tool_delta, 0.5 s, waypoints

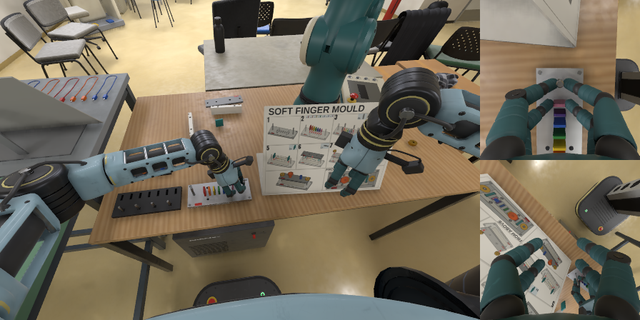R 244 381 235, 0 100 0, -59 0 -81, 48, tips 19 -32 131, 19 32 131, -19 32 131, -19 -32 131. L -8 549 310, 35 94 4, 13 0 -99, 6, tips 19 12 129, 19 -10 129, -19 -18 131, -19 16 131. Base. Camera 591, 0 79 61, 100 0 0

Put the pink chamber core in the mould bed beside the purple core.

R500501500500500500501t500501500i500500500m500500500r500500500 L499502505500500500494i500507497m500504498r500496498 B500500500
